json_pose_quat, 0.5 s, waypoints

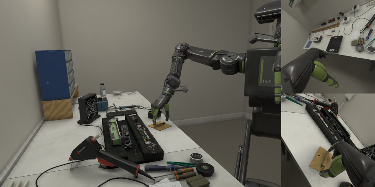R 309 -509 790, 3 -2 -100, 94 -34 3, 52, tips 15 2 124, 15 93 125, 7 43 74, -10 40 66, -21 39 60. L 513 -12 1015, 0 0 -100, -100 0 0, 96, tips 15 12 123, 21 -106 124, 4 -106 125, -13 -107 122, -28 -104 102. Camera 1221 -48 1167, -82 -52 -22, -53 85 -5
{"right": {"position": [0.309, -0.509, 0.790], "rotation": [0.016, 0.819, 0.573, 0.006], "gripper": 0.052, "thumb": [0.015, 0.002, 0.124], "index": [0.015, 0.093, 0.125], "middle": [0.007, 0.043, 0.074], "ring": [-0.010, 0.040, 0.066], "little": [-0.021, 0.039, 0.060]}, "left": {"position": [0.513, -0.012, 1.015], "rotation": [0.000, 0.708, -0.707, -0.001], "gripper": 0.096, "thumb": [0.015, 0.012, 0.123], "index": [0.021, -0.106, 0.124], "middle": [0.004, -0.106, 0.125], "ring": [-0.013, -0.107, 0.122], "little": [-0.028, -0.104, 0.102]}}

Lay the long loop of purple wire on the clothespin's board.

{"right": {"position": [0.309, -0.509, 0.797], "rotation": [0.017, 0.820, 0.572, 0.005], "gripper": 0.051, "index": [0.015, 0.092, 0.125], "middle": [0.007, 0.044, 0.074], "ring": [-0.010, 0.041, 0.065], "little": [-0.021, 0.039, 0.059]}, "left": {"position": [0.512, -0.012, 1.015]}}
